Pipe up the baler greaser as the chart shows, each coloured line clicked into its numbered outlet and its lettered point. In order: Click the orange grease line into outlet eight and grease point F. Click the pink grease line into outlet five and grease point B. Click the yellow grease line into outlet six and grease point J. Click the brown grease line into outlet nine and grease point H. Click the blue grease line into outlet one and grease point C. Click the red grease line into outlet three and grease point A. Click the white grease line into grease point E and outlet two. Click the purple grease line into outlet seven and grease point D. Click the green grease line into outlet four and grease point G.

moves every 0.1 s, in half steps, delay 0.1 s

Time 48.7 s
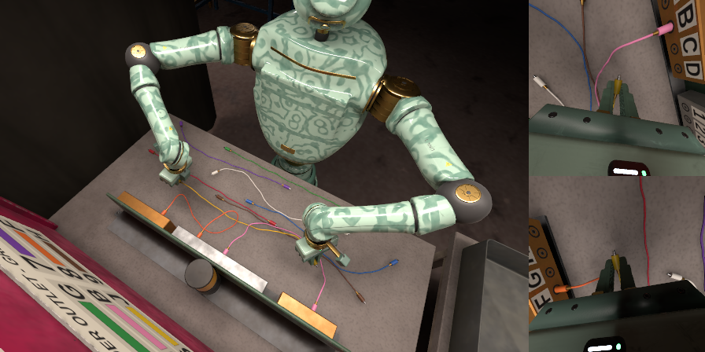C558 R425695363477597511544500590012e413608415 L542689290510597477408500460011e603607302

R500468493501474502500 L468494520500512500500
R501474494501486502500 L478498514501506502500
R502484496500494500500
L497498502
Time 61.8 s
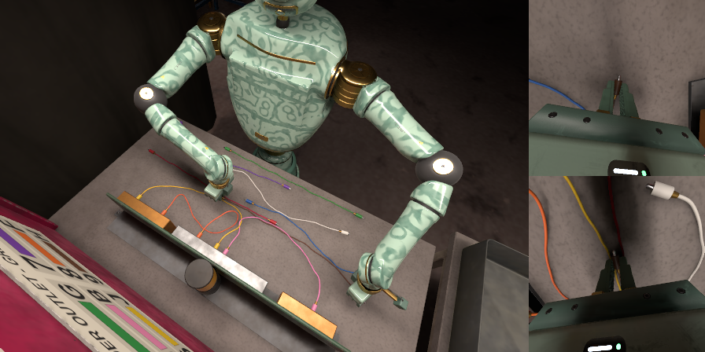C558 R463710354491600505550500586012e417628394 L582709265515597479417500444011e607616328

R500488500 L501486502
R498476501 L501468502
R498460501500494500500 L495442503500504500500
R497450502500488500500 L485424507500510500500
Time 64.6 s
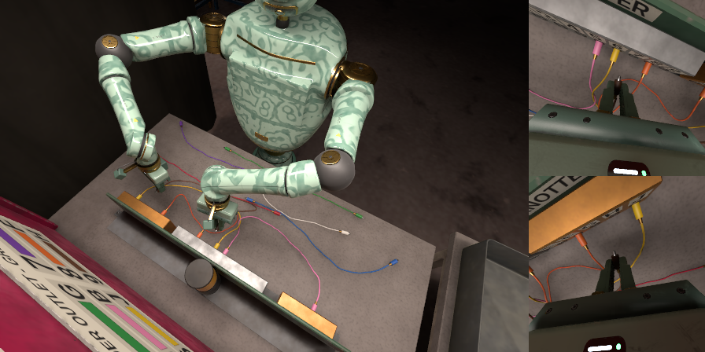C558 R412689351494599492424501565012e394605417 L465687316491597478408500539011e537609321

R464532491498480501500 L425532523499516503500
R477540489500490500500 L450546507499510503500
R488534488 L476544496
R496522493 L493532493
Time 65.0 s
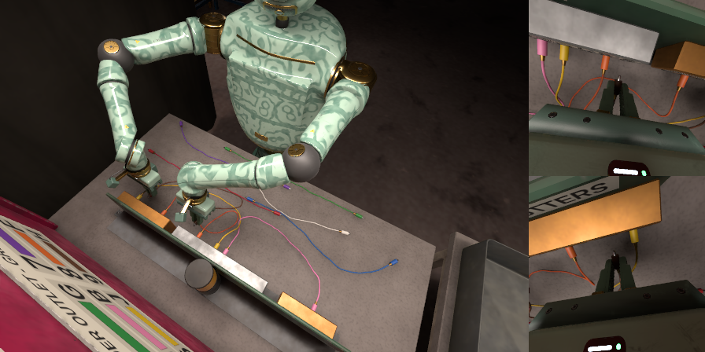C558 R404696349495599491415500552012e394609417 L448693321488597479414500550011e523615329

R499510498 L501516494
hold
L500500500
R502498499
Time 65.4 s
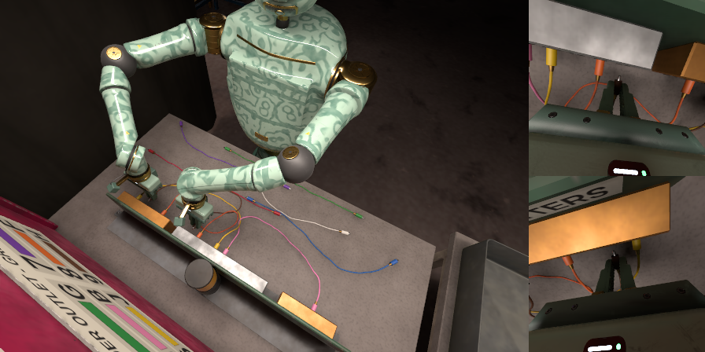C558 R403699348495599491414500552012e394611415 L447698320488597479414500551011e521618331

hold
hold
hold
R499498494 L497498495
R495498489 L494496490
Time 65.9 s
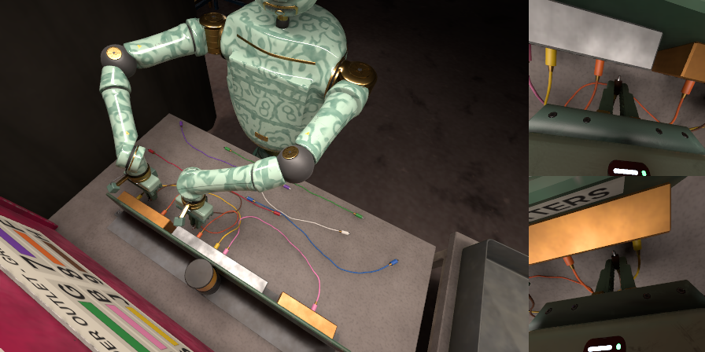C558 R403699347495599491414500552012e395611415 L446698320488597479414500551011e521618331

R493498485502498499500 L492496486500498500500
R492498486 L492498486
R493498485 L492498486
R493500485 L492498486
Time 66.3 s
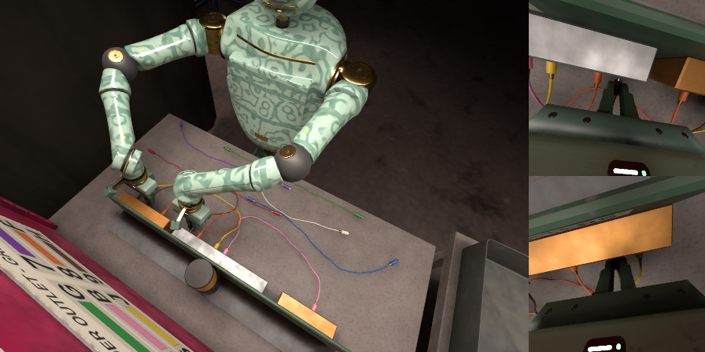C558 R402699344495600492414500551012e396612413 L445697317488597479413500550011e520619332

R492500486498500501500 L493498485498500501500
R491500485497500502500 L492500484497500502500
R487500480495500503500 L489500478495500503500
R488500477493500504500 L488498477495500503500
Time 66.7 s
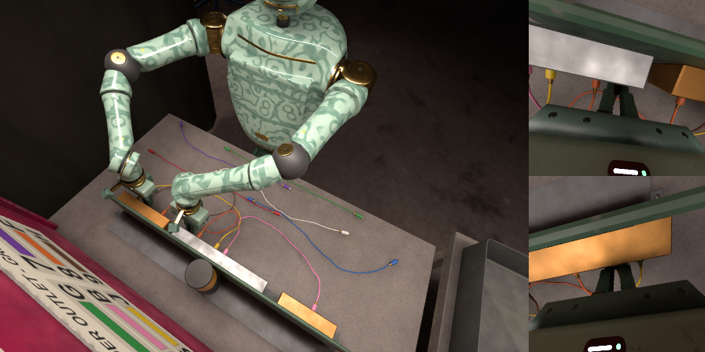C558 R401698342495600492414500551012e398613411 L443697315488597479413500550011e518620334

R489500478 L489498478
hold
L493498485495500503500
hold
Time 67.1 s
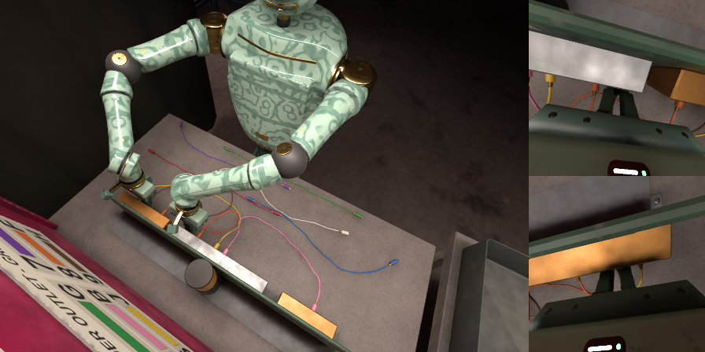C558 R400699342494599491414500551012e398613410 L443697315488597478413500550011e517621334

hold
R495500491497498499500 L496498490498500501500
R499498498499498498500 L501498497500500500500
R501498502 L502498499
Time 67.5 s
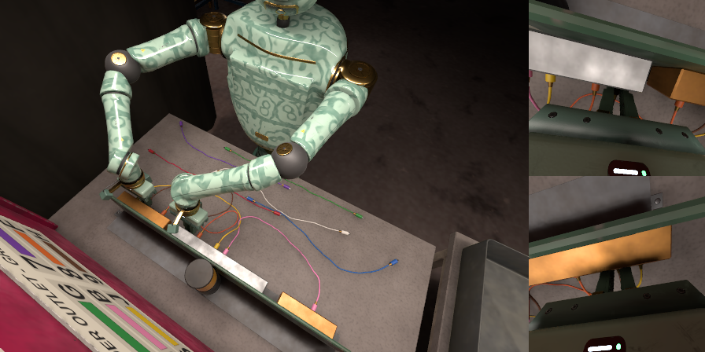C558 R400699342495600491414500551012e398613411 L443697315488597478414500550011e518620334

R502500503500500500500 L503500501502500499500
hold
L503500501
hold
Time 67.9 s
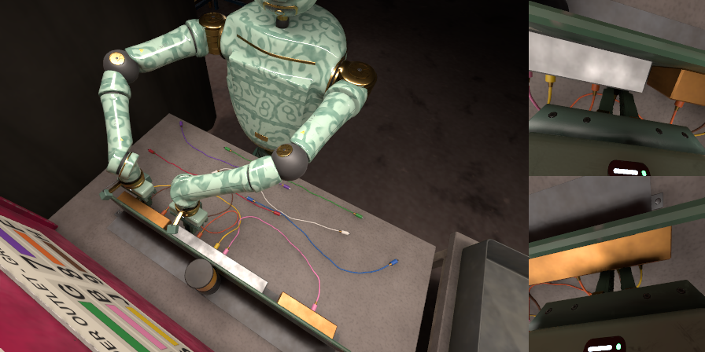C558 R400699342495599491414500551012e397613411 L443697315488597479414500550011e518620333

hold
R502500503500500500512 L503500501500498500513
hold
R501498502
hold
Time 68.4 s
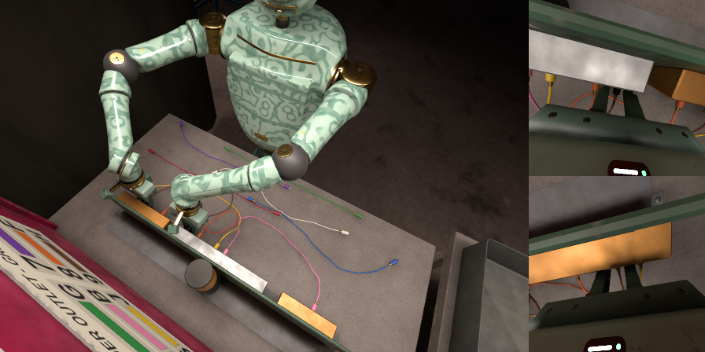C558 R400699342495599491414500551024e397613412 L443698315488597479413500550024e518620333

hold
hold
R502492503 L503484505
R505484504 L507468507
R506474506 L521452508500492500500
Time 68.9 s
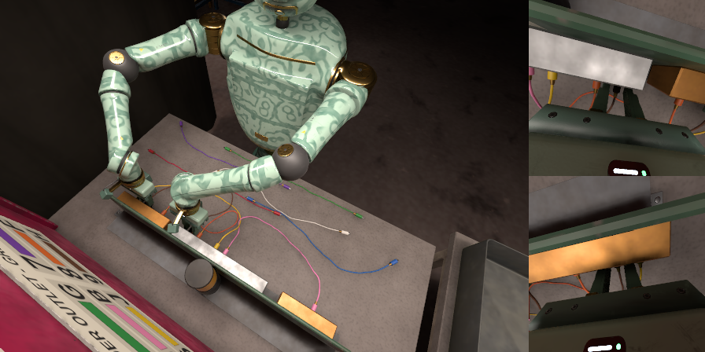C558 R400698342495600491414500551024e397612412 L444696315488597479413500550024e518619333

R510468508500502500500 L542446507500482500500
R521464511500510500500 L567460501500472500500
R532466511498516501500 L584480495499464498500
R541474510498522501500 L593494490499460498500e566488466
